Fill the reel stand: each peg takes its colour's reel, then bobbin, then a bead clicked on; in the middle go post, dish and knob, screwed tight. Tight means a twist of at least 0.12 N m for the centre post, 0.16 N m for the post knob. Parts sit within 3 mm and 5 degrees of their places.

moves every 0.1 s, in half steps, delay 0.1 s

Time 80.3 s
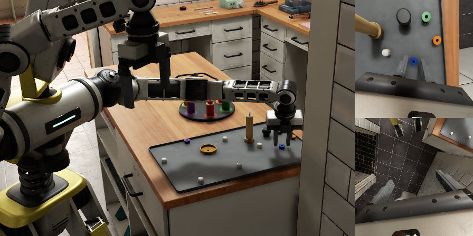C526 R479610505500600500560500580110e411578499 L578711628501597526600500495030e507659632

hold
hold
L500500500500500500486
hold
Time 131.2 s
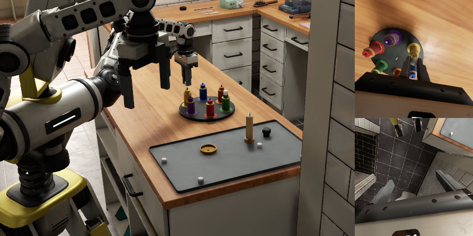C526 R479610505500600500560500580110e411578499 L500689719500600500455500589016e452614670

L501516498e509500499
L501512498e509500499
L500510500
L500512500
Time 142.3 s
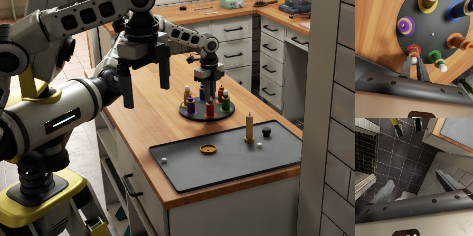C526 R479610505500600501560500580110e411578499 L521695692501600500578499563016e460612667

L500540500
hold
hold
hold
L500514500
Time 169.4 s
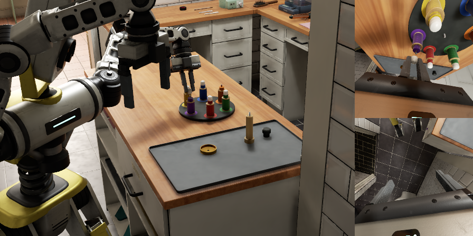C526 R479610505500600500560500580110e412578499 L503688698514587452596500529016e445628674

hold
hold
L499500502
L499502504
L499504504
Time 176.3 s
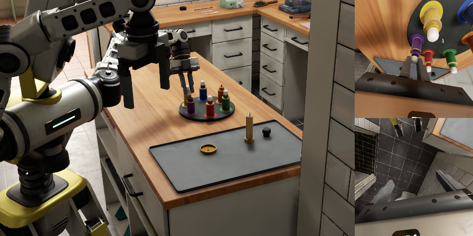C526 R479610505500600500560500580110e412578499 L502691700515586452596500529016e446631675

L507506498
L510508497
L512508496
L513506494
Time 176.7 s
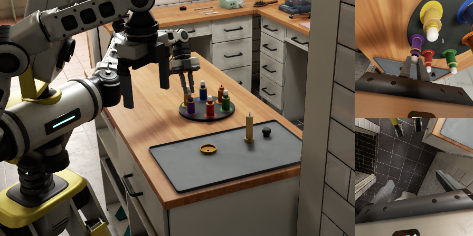C526 R479610505500600500560500580110e412578500 L502691700514587452596500529016e446631675

L513506494
L509508493
L505506493
L500506494
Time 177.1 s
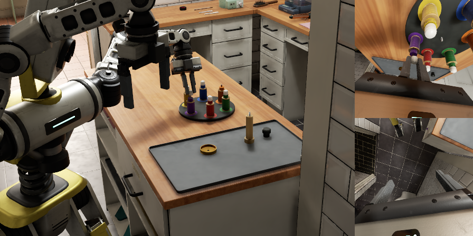C526 R479610505500600500560500580110e412578499 L504691699514587452596500529016e447631675

hold
L497508497
L495506496
L493506495
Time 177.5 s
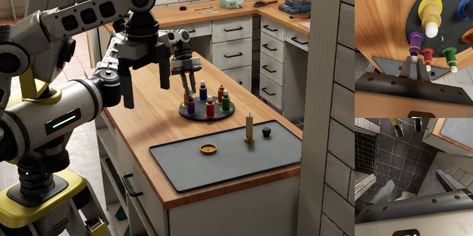C526 R479610505500600500560500580110e412578499 L504691699515586452596499529016e446631675

hold
L502502501
L502504501
L502504501
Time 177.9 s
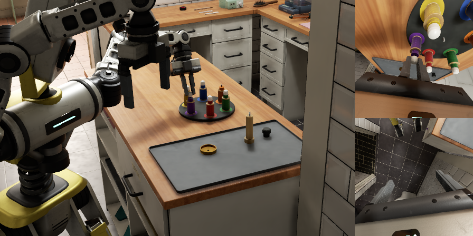C526 R479610505500600500560500580110e412578499 L503692699514586452596500529016e445631675

L500506500
L500506500
L500506500
L500506500502500501500
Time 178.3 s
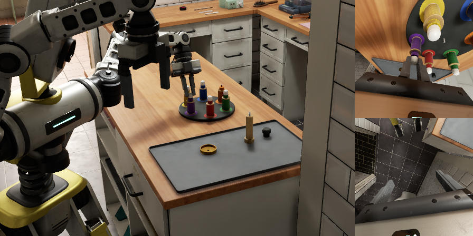C526 R479610505500600500560500580110e412578500 L503693699514586452596500529016e445632675

L500508500
hold
L500510500
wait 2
L502508501
L502508501500500500500
hold
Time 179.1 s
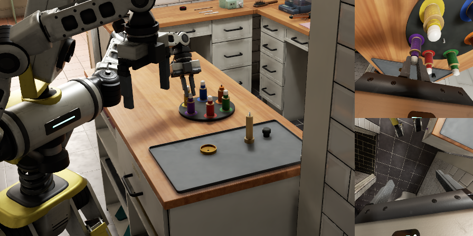C526 R479610505500600500560500580110e412578499 L503693699515587452596500529016e445632675

L502502501
hold
hold
hold
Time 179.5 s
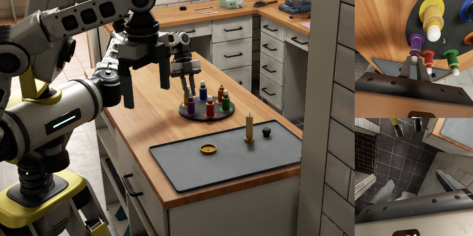C526 R479610505500600500560500580110e412578499 L503693699515587452596500529016e445632675

hold
L500512500
L500524500499500502500
L500532500
L500538500
L501536503
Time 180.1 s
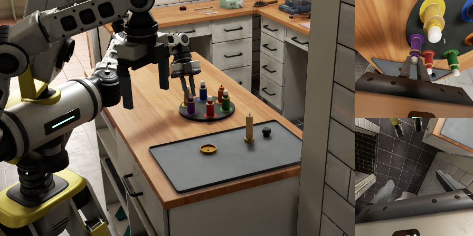C526 R479610504500600501560500580110e412578499 L503694698515586451596499529016e446633675

L501536503
hold
hold
L501516503
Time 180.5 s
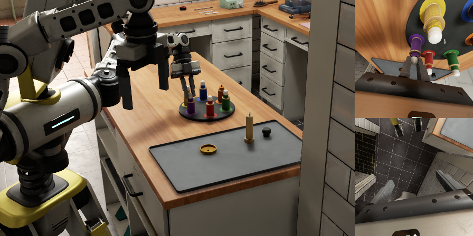C526 R479610504500600501560499580110e412578499 L503694699516586451596499529016e446634675

L501498503
L502496501
L500498500
hold
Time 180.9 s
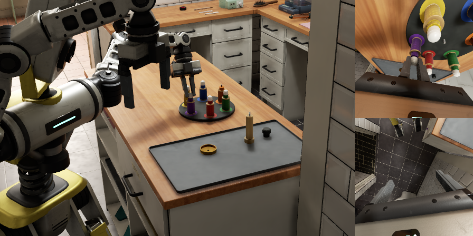C526 R479610505500600500560500580110e412579500 L503694699514587452596501528016e446633675

hold
L502482501
L502468501
L500476500
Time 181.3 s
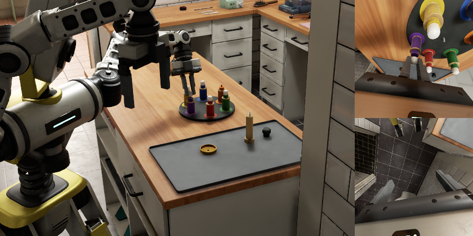C526 R479610505500600500560500580110e412578500 L504691699514587452596501528016e445632675

hold
L500500500
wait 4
L500502500
hold
hold
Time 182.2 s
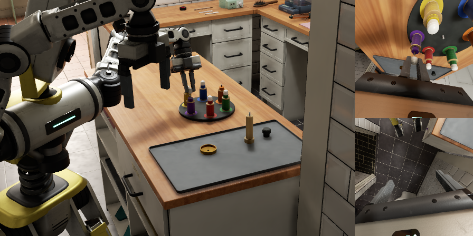C526 R479610505500600500560500580110e412578499 L503689699514587452596500529016e445630675

hold
L500502500
L499508502
L499512502
L500512500
L500510500
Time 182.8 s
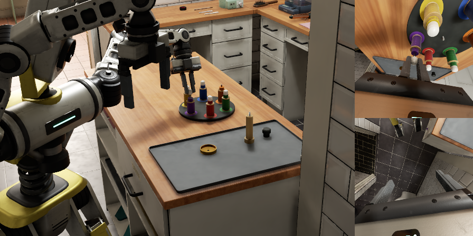C526 R479610505500600500560500580110e412578499 L503691699514587452596500529016e445631675

L500510500
L500510500
L500500500
hold
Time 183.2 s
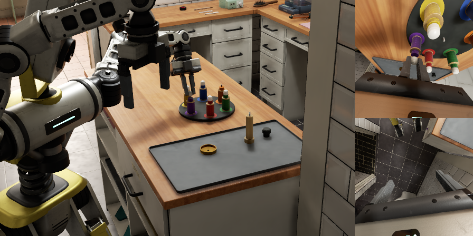C526 R479610505500600500560500580110e412578499 L503692699514586452596500529016e445632675

hold
hold
hold
hold
hold
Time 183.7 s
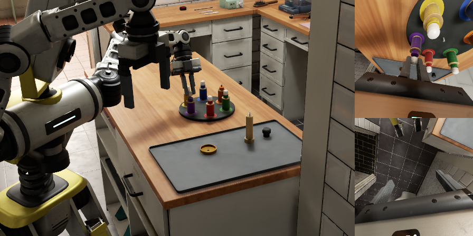C526 R479610505500600500560500580110e412578499 L503692699514587452596500529016e445632675

L499504502
L497510501
L497514501
hold
L499504504
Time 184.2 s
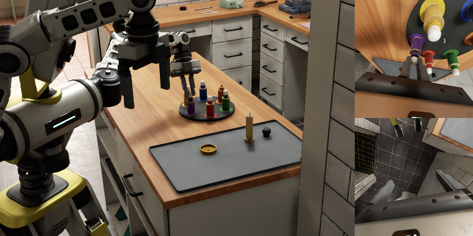C526 R479610505500600500560500580110e412578499 L503693699514586452596500528016e445633675

hold
hold
L499514504
L499528504
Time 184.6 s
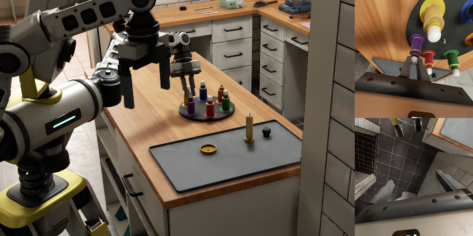C526 R479610505500600500560500580110e412578499 L503694699514586452596500528016e445633675

L499534504
L499542504
L499542504
hold
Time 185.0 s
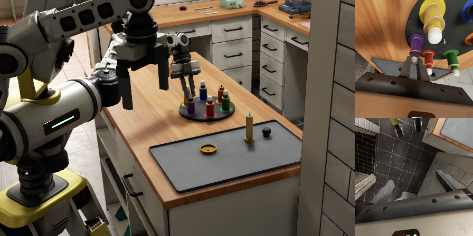C526 R479610504500600501560499580110e412578499 L503694699517586451596498529016e446635675

hold
L499518504
L499498504
L499494504
hold
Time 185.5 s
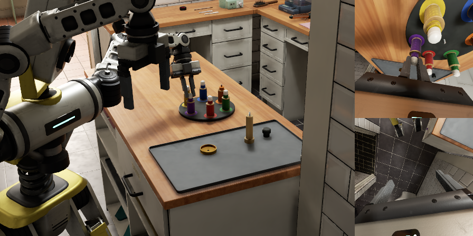C526 R479610505500600500560500580110e412578499 L503694699514586451596500528016e445634675

hold
hold
L499482502
L499466502
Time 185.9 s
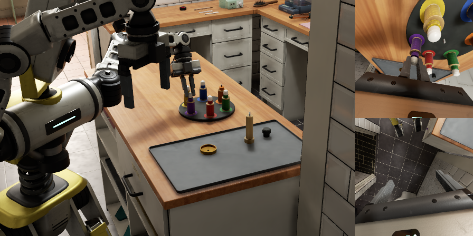C526 R479610505500600500560500580110e412578500 L503693699514586452596501528016e445633675

L497474501
hold
L500500500
hold
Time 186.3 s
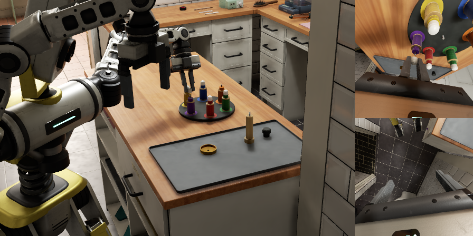C526 R479610505500600500560500580110e412578500 L503689699514587452596500529016e444631675

hold
L502506501
L502510501
L500512500
L500512500
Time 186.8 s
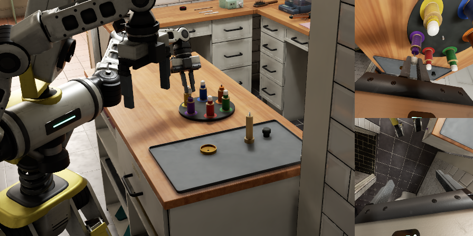C526 R479610505500600500560500580110e412578499 L503690699514587452596500529016e445632675

L500512500
L500512500
L500510500e501498498
Le503496499
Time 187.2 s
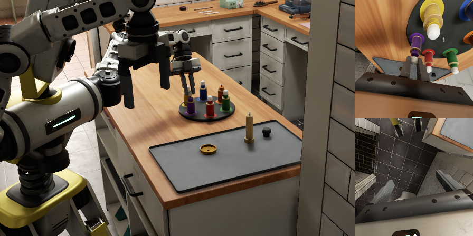C526 R479610505500600500560500580110e412578499 L503692699514586452596500529016e445633675

L499500502
hold
hold
hold
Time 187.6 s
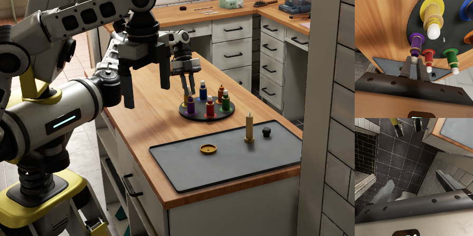C526 R479610505500600500560500580110e412578499 L503692699514587452596500528016e445632675

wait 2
L499504502
L499508502
L499512504
L499514504
L501502503500500500500
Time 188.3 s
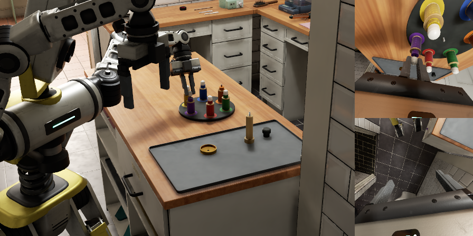C526 R479610505500600501560500580110e412578499 L503692699515586451596500529016e445633675

L499502502502500501500
hold
L499502502
hold
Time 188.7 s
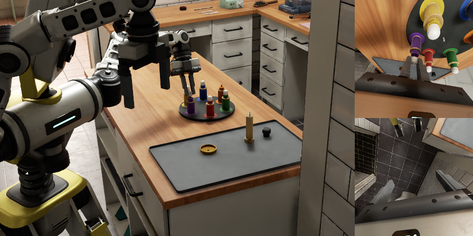C526 R479610505500600500560500580110e412578500 L503692699515586451596499529016e445633675

hold
hold
L499504502
L499506502502500501500
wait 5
L500506500
hold
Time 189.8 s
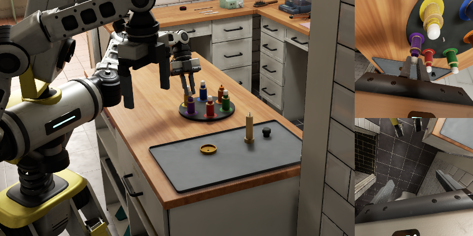C526 R479610505500600500560500580110e412578499 L503692699515586452596499529016e445633675

L497506501
L499502502
L499502502
L499504502
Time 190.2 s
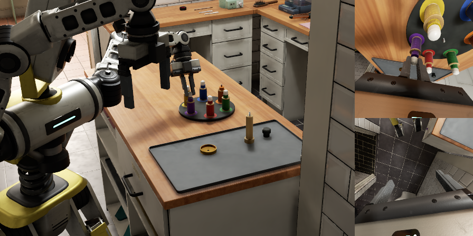C526 R479610505500600500560500580110e412578499 L503693699515587452596500529016e444633675

L500506500
L500506500
L500504500
L500504500502500501500
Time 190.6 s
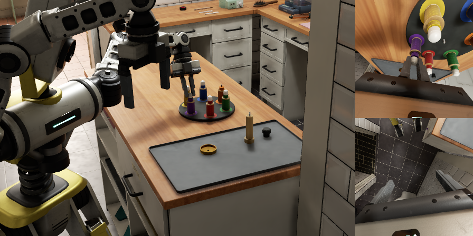C526 R479610505500600500560500580110e412578499 L503694699515587452596500529016e444633675

L500506500
L500506500
L500508500
L500510500
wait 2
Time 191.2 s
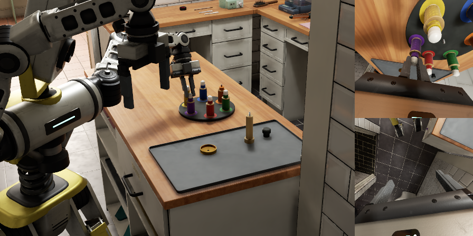C526 R479610505500600500560500580110e412578499 L503694699515587453596499529016e444633675

hold
L500508500
L502502501500500500500
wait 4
L500504500
L500514500
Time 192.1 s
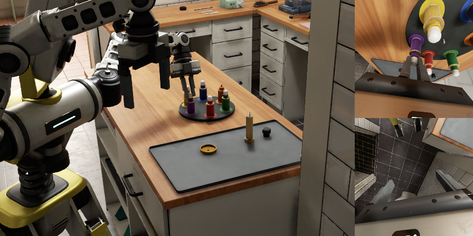C526 R479610505500600500560500580110e412578499 L503694699515587452596499529016e444633675

L500526500499500502500
L500534500
L500542500
hold
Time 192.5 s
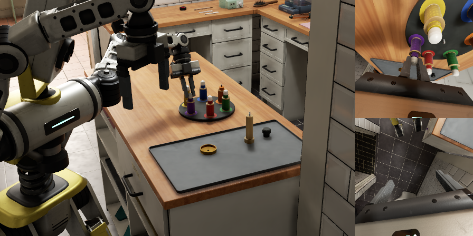C526 R479610504500600501560499580110e412578499 L503694699517586452596498529016e445635676

L499542502
hold
hold
L499520502
L499502502
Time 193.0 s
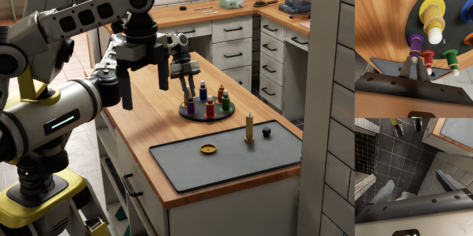C526 R479610504500600501560499580110e412578499 L503694699517586451595497530016e445635676

L500498500
L500498500
hold
hold
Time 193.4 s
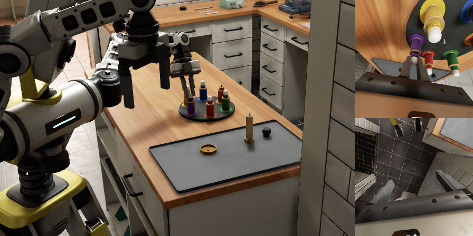C526 R479610505500600500560500580110e412579500 L503694699515587452596500529016e444634675

L500480500
L500464500
L500474500
hold
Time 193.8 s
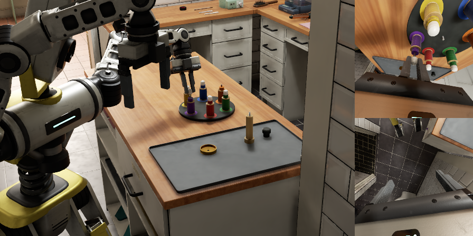C526 R479610505500600500560500580110e412578500 L503689699515587452596500529016e444632675

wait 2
L500500500
L500502500
L499508502
L499512502
